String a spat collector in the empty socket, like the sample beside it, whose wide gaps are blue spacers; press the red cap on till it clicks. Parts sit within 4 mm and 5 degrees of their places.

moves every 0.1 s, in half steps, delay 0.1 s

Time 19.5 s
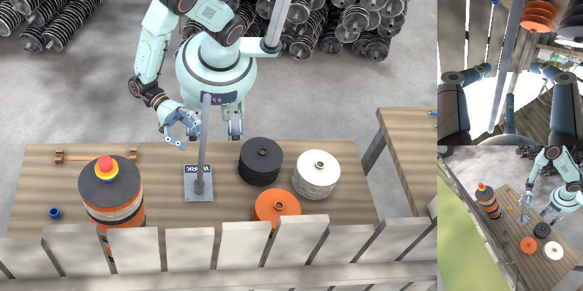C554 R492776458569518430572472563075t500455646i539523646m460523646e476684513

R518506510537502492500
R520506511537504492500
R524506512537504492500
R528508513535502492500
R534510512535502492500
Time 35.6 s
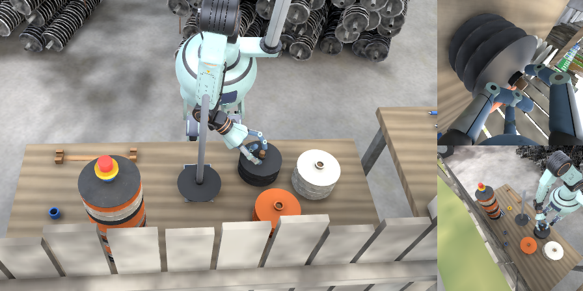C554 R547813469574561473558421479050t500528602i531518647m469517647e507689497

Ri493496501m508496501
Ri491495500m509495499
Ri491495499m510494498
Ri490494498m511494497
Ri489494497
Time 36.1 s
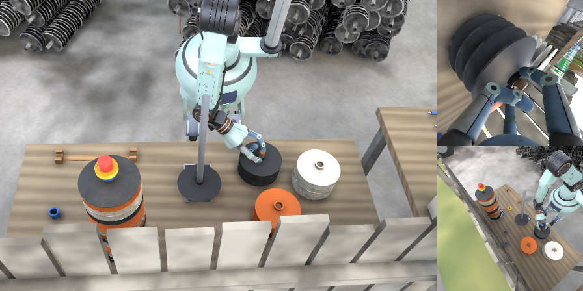C554 R547813469574561473558421479036t500528602i523513649m479511649e507689497

Ri489495497
Rm510496497
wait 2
R500474500
R500444500
R500422500
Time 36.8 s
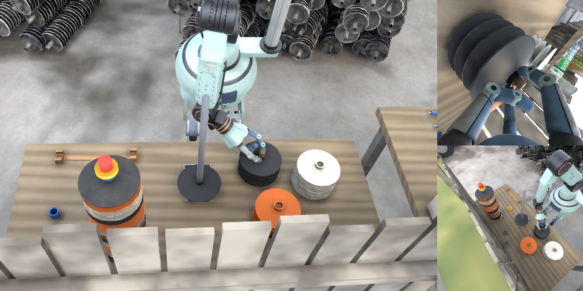C554 R547811469574561473558421479035t500528602i523510650m480509649e507687499

R497414497
R494406488
R492398482
R489396477
R487396474
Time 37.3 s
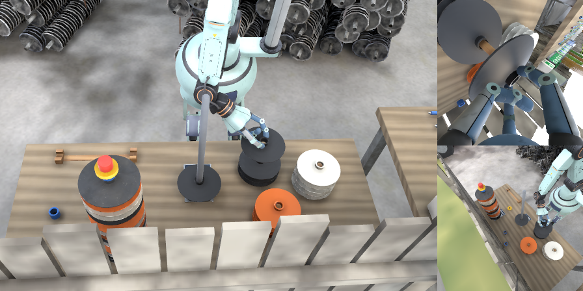C554 R546787467574562472558421479034t500528603i523509649m479508649e510670520

R487394474
R487396476
R487398476
R486396474
R483396476502502499500
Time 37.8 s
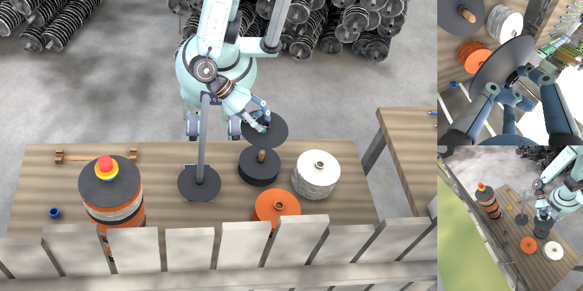C554 R542758460573562472558422479034t500528602i523509649m479508649e513661540

R479398477502504499500
R477398476500506500500
R474400478498506500500
R466400478499508498500
R460402476500510498500
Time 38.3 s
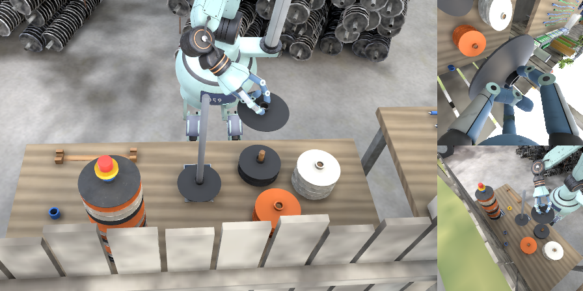C554 R536729453572562469557422476034t500528602i523509649m479508649e516659550

R450410478500514500500
R437418479500518500500
R422434482500522500500
R409456485500524500500
R402486489498526500500
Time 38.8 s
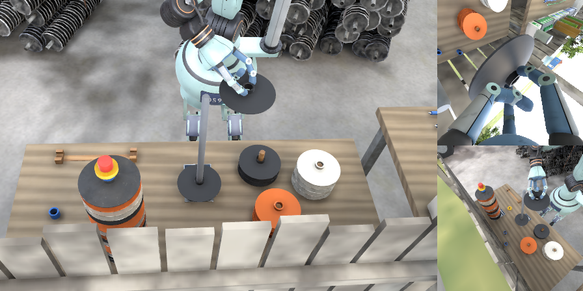C554 R520705448567562459553422467034t500528602i523509649m479508649e516659551

R403510494498526500500
R423520496500522500500
R449520498500516500500
R473514500500508500500
R487508501500504500500
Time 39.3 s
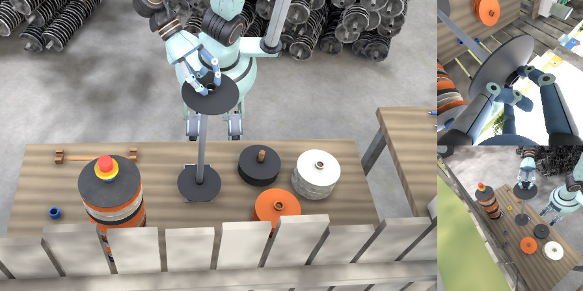C554 R498706446557562446545421458034t500528602i523509649m479508649e515659548

R494502501
R498500500
hold
hold
R501512502
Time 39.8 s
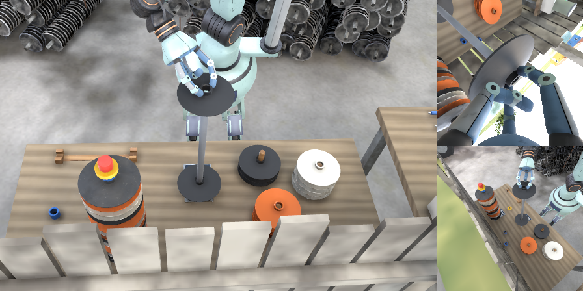C554 R496707446556562445544421457034t500528602i523509649m479508649e515659548

R501526504
R500532502
R500538500
R498560500
R498582500
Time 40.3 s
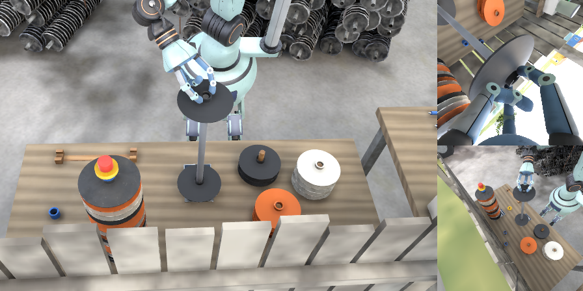C554 R496716446556562445544421457034t500528602i523509649m479508649e514660548

R499598498
R500606498
R500610500
R500610502
R500610502500502500500
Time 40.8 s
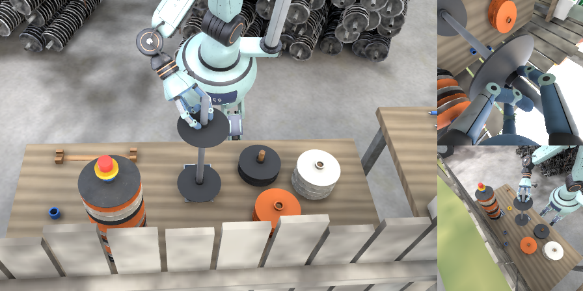C554 R496744446557562445544421457034t500528602i523509649m479508649e509662540

R500610500
R500610500
R500612500
R500610500
R500608500
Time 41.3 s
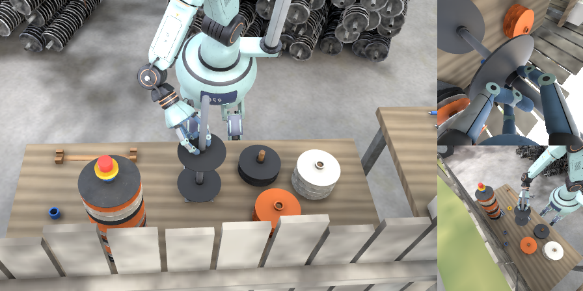C554 R496775446557561445544421457034t500528602i523509649m479508649e498669525

R500608500500502502500
R498610500
R500606500
R500594500
R500570502
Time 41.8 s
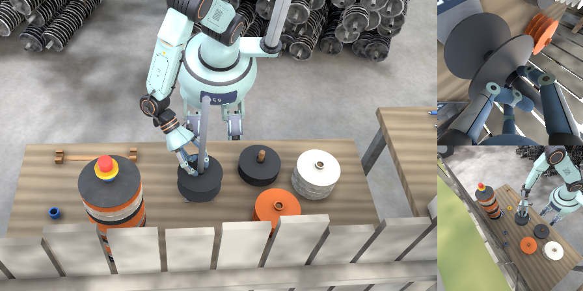C554 R496805446556561445544421457034t500528602i522509649m479508649e486685506

R500542500
R500518500
hold
hold
hold
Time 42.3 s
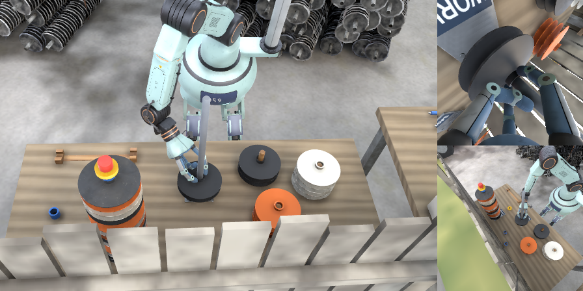C554 R496813446556562445544421457034t500528602i522509649m479508649e483692500

Ri509505500m492505500
Ri508504499m493504499
Ri507504499
Ri507506499m493505499
Ri504505499m493507499
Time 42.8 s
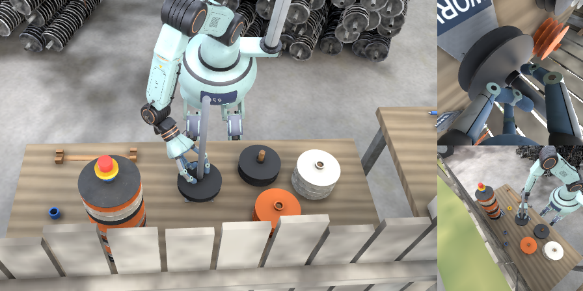C554 R496813446556562445544421457044t500528602i530513648m473512648e483692500

Ri502504499m495506499
Ri500502499
Ri500502499
Rm500501500
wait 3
R481490518
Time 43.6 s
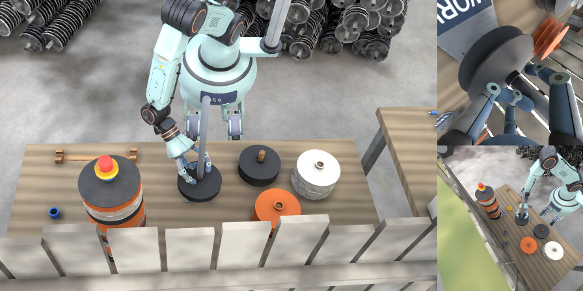C554 R496813446556562445544421457053t500528603i532519647m468518647e483692500

R464478539
R467470554
R484468562500498500500
R519468558500496500500
R554468552502496500500
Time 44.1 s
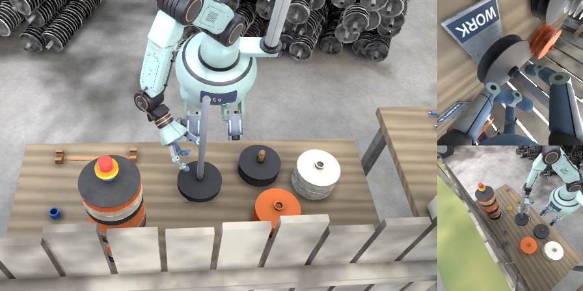C554 R489807457556562445544421457053t500528602i532519647m468518647e480686508

R582472536502494500500
R597476516500494500500
R602480495500494500500
R602484478
R598488467500496498500
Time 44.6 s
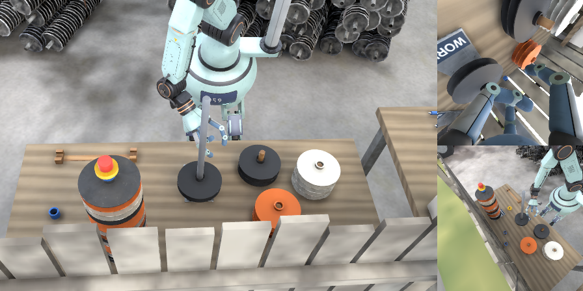C554 R511799464558562447546422459053t500528602i532519647m468519647e494677513

R595488461
R597492461
R602494468500502500500
R603496479
R605498491498502500500
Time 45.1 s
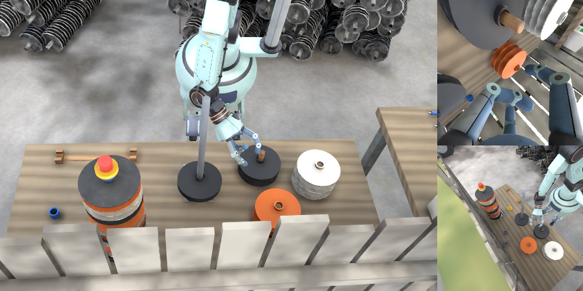C554 R539797455559562448547422459053t500528602i532519647m468519647e509675512

R604500504498504500500
R604502514500504500500
R604504522500504500500
R603504526
R600506529500502500500
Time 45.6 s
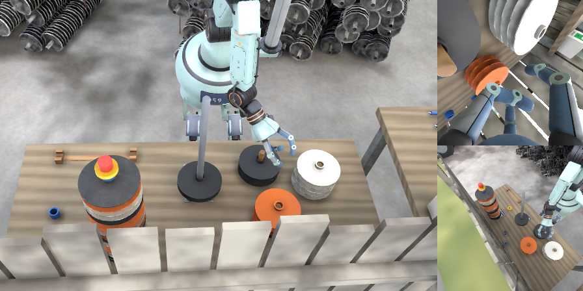C554 R568797456557562446545421458053t500528602i532519647m468519647e525675513

R596508530500504500500
R576508526
R554508517
R529504509
R514502503
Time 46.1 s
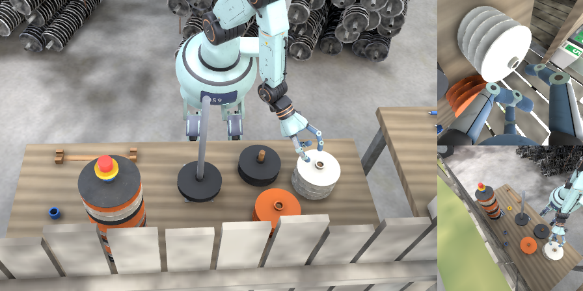C554 R591799463556562445544422457053t500528602i532519647m468519647e538677515

R506500501
hold
hold
hold
R506512493
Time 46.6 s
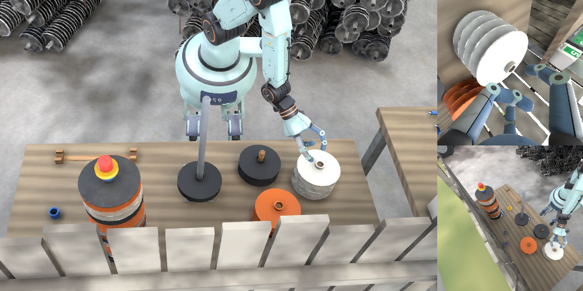C554 R593799464556562445544421457053t500528602i532519647m468519647e539677515

R513522489500502500500
R515526487
R515526487
R513524487
R513520489
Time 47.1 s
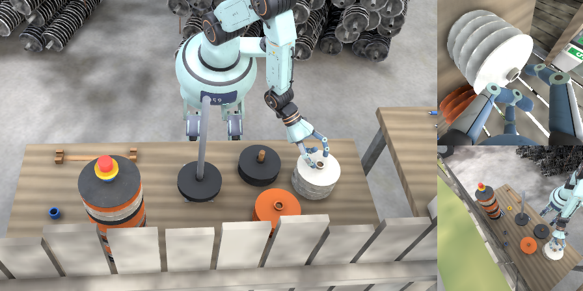C554 R596805461556562445544421456053t500528602i532519647m468519647e543682510

R507512496
R502504499
hold
R498500500
Ri491495500m509495500
Ri494497502m506497502
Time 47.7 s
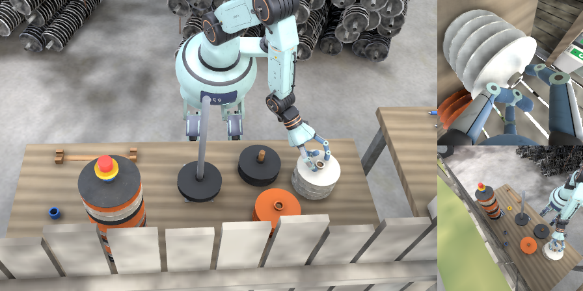C554 R598807459556562445544421456052t500528602i532519647m468518647e545685508

Ri494496502m506497502
Ri493496501m508496501
Ri491495499m509495499
Ri490494498m510494498
Ri490494498m511494497
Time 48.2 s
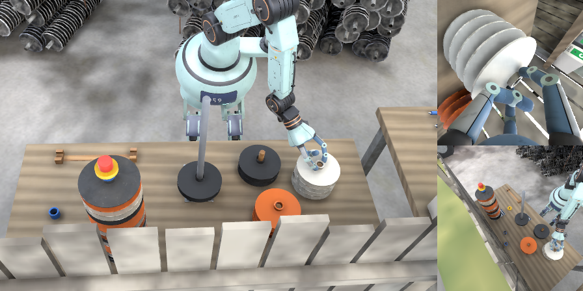C554 R598807459556562444544421456037t500528602i522513649m478512649e545685508

Ri490495498m512494497
hold
R500502500500500500500m511496496
hold
Ri489497497
hold
R500498500
R500476500
R500452500
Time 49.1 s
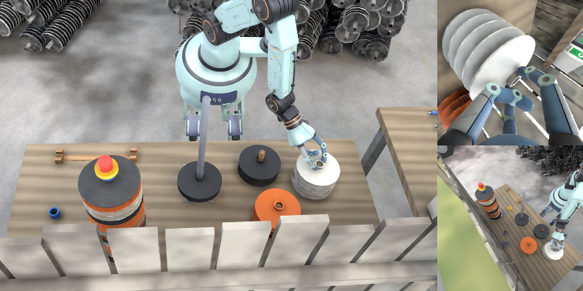C554 R598806459556562444544421456034t500528603i522510650m479509649e545684508

R490446500
R476448497
R453442491
R435432487
R428428483500498500500
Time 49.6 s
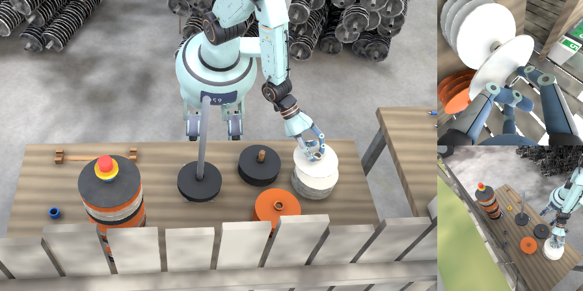C554 R590791458556562444544421456034t500528602i522509650m479509649e535674518

R428426481
R429424479
R433424480500500498500
R437426481
R441426480502498500500
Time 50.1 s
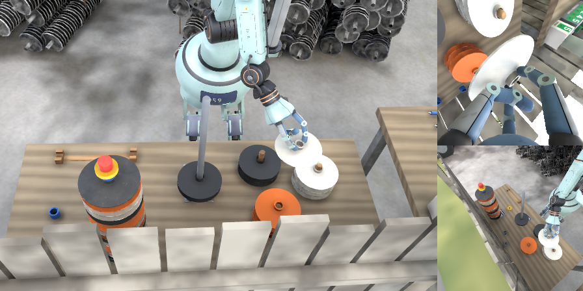C554 R570770453556561444543421457034t500528602i522509650m479509649e520663536

R441424478
R440420476
R442418476
R442418476
R442418476500498500500
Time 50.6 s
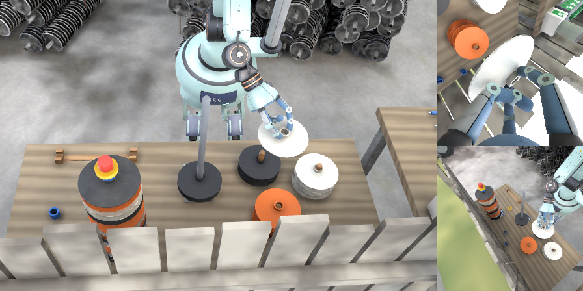C554 R553748446556562445544421457034t500528602i522509650m479509649e515659551

R442416476
R444414475
R444412475
R442412476
R439414478
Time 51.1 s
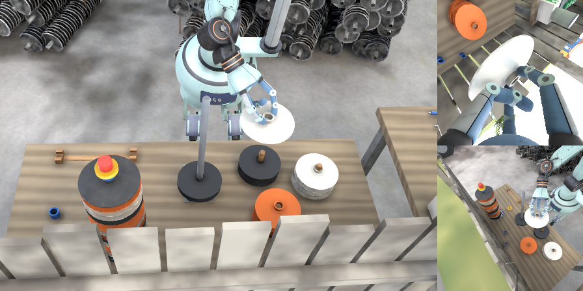C554 R537724440557562445544421457034t500528602i522509650m479509649e516658556

R434418483
R429426490
R417442503
R408464516
R403490527498502500500
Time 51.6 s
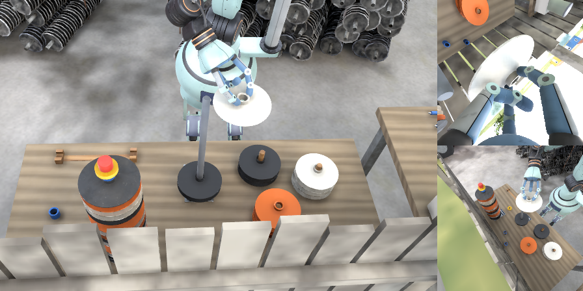C554 R517704439557562445544421457034t500528602i522509650m479509649e517659552

R408512532
R430518529
R452516522
R473512512
R486506505
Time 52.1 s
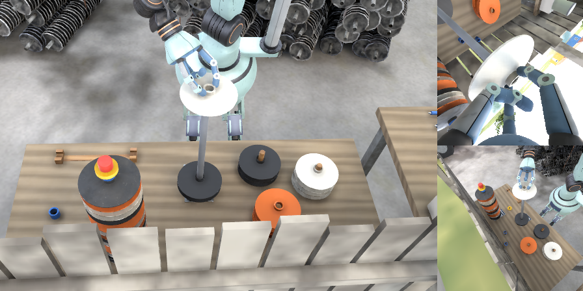C554 R497706446556561445544421457034t500528602i522509650m479509649e515659549

R496502501
hold
hold
R500514500
R500526502
R500530502
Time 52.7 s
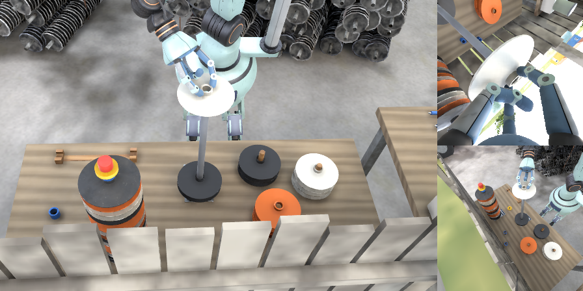C554 R496708446556562445544421457034t500528602i522509650m479509649e515659548

R500534500
R500552500
R498572501
R498590501500502500500
R500602500
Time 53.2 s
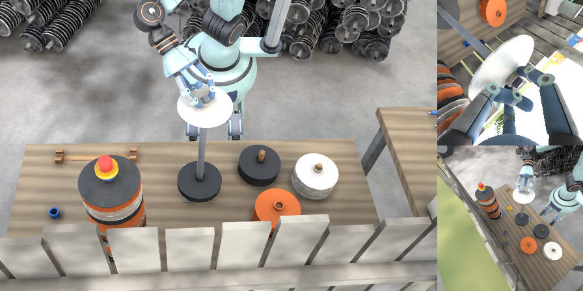C554 R496721446556562445544421457034t500528602i522509650m479509649e513660546

R500606500
R498606500
R500606500
R500606500
R500604502
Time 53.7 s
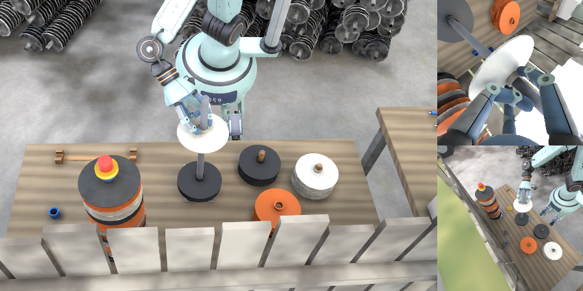C554 R496750446556561444544421457034t500528602i522509650m479509649e506663536

R500606502
R500606500
R500604500
R498606500
R500604500
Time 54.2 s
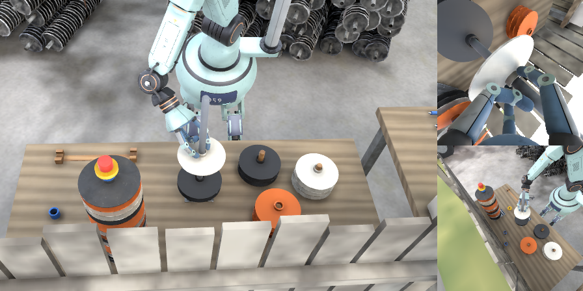C554 R496780446556561445544421457034t500528602i522509650m479509649e495672520

R500602500500502502500
R500590500
R500566500
R500538500
R500518500
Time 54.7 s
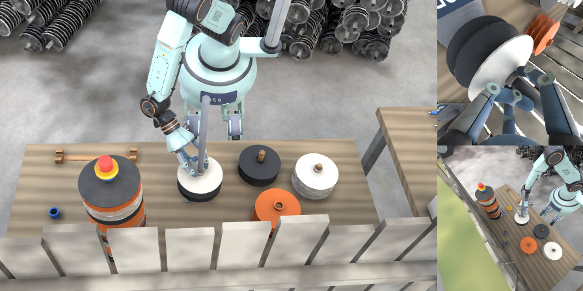C554 R496805446556561444544421457034t500528603i522509649m479508649e485687505

hold
hold
R500500500i509505500m491505500
Ri508505500m493504500
Ri508505500m493504499
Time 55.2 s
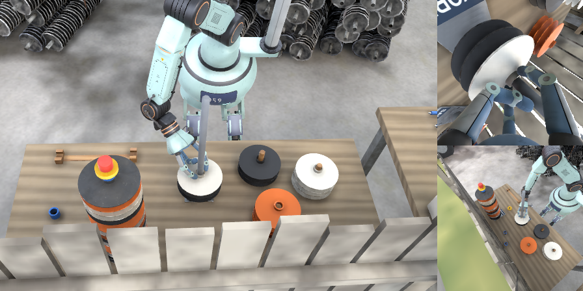C554 R496807447556562444544421457038t500528602i525511649m476510648e485688504

Ri507505499m493505499
Ri504505498m494506499
Rm496505499
hold
Ri500501499
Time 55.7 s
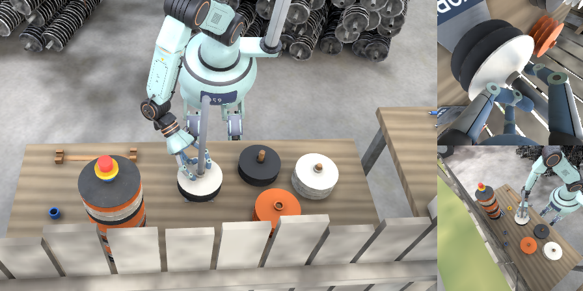C554 R496807446556562444544421457053t500528602i533518648m467518647e485688504

Rm500501500
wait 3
R481490518
R466480539
R471476555
R488478559
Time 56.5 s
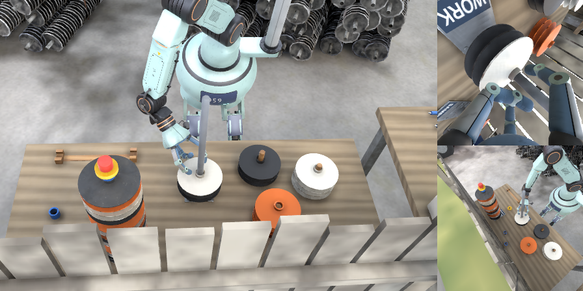C554 R491804452556562444544421457053t500528602i532518647m467519647e483686506

R521482558500498500500
R553490553500496498500
R581496533500496500500
R597498508
R601498482502500500500
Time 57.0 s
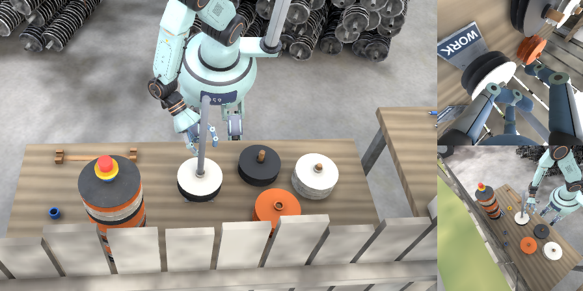C554 R503801465557561445545421458053t500528602i532518647m467519647e487680512

R595498463502504499500
R590496449500510498500
R586496440500514500500
R583496435500516500500
R581494433500520500500
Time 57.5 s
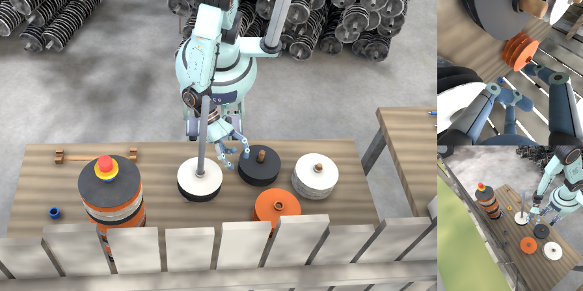C554 R529800452552562441541422453053t500528602i532518647m467519647e504678509

R580494430498522500500
R581498433498524500500
R583508435500526500500
R580516440500524500500
R560520454500518500500
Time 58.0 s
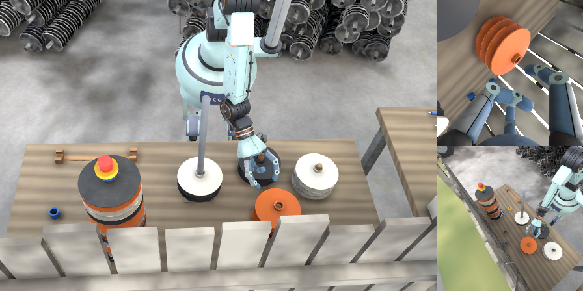C554 R551801434539562432530421446053t500528602i532518647m467519647e520679506

R534524469500510500500
R514518483498506500500
R506508491
R503504497
hold
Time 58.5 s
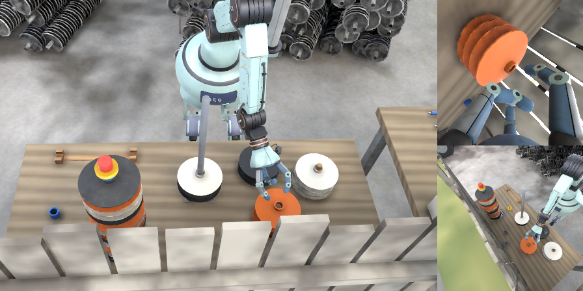C554 R558805428534561429526421444053t500528602i532518647m467519647e528685501

hold
hold
R504510493
R508520485
R508526481
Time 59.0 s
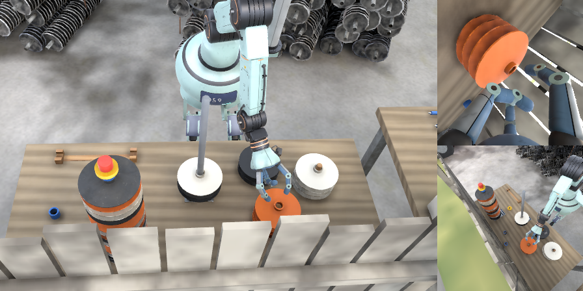C554 R559806426534561429526421444053t500528602i532518647m467519647e528686500

R508526481501500502500
R508524485
R507520487
R504514493
hold
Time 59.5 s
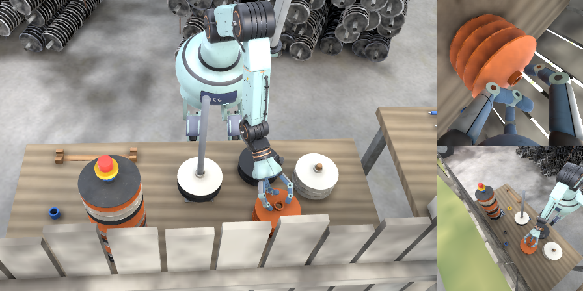C554 R561813422533562429527422444053t500528602i532518647m467519647e530692495

hold
Ri491495500m508495500
Ri494497502m506497502
Ri494497502m506497502
Ri492496501m508496501
Ri491495499m509495499
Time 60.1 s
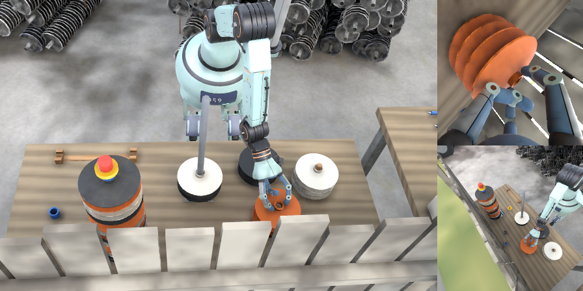C554 R561813422533562429527422444043t500528602i526515649m474515649e531692495

Ri490494498m510494498
Ri489493497m511494497
Ri489494497m511494497
Rm511495497
hold
Ri489496496
hold
R500498502
R500476500
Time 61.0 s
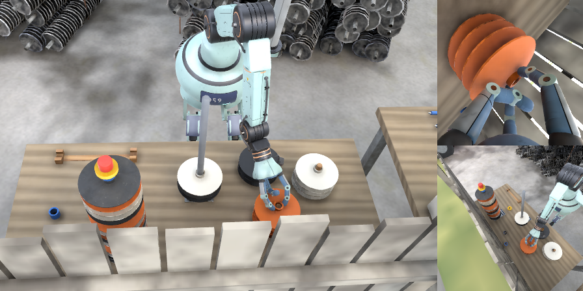C554 R561813422533562429526421444035t500528602i522511649m479511649e530692495

R500454500
R495448505500496500500
R488450509500492500500
R477434511500488500500
R468414515500486498500
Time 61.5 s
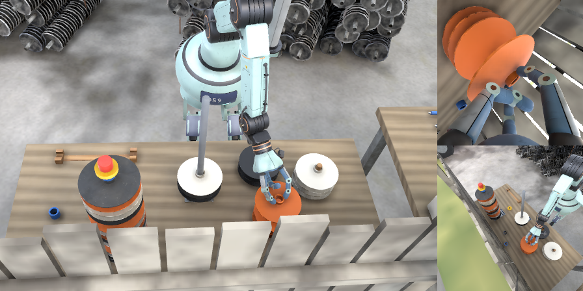C554 R560802423535562430528422445034t500528602i522509649m479508649e527684502

R465402517500486498500
R470400514500486500500
R473402510500486500500
R473402508500488500500
R473402508500490500500
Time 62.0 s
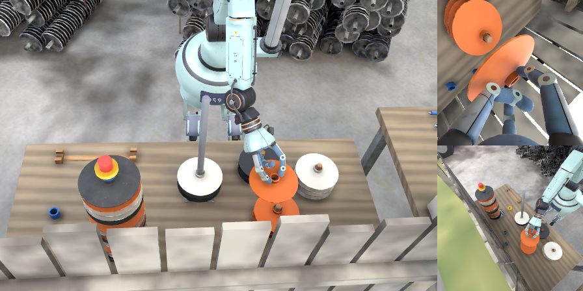C554 R551776427544562435535421449034t500528602i522509649m479508649e518669521

R476400507500490498500
R476402507502490499500
R472400506502492500500
R470400507500492500500
R468400507500492500500
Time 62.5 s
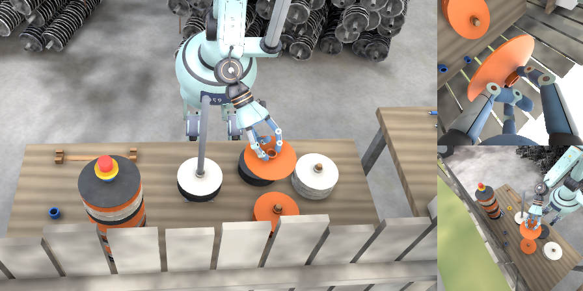C554 R544748429549562439539421452034t500528603i522509649m478508649e515661540

R464400506500492500500
R461404507500494500500
R457406510500494500500
R450406513500494500500
R441416517
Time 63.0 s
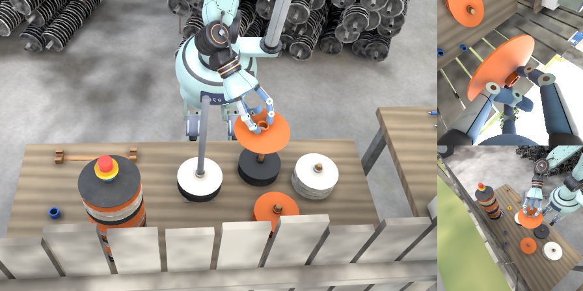C554 R533721432553562442542421455034t500528602i522509649m478508649e516659550

R431426521500496498500
R418444528
R408464532500496500500
R407490538
R411512539498498500500
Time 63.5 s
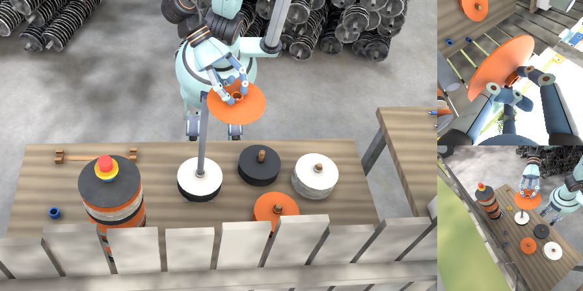C554 R513703439555562444543421456034t500528602i522509649m478508649e517659552

R429520531
R454518520500498500500
R475514511
R486508505
hold
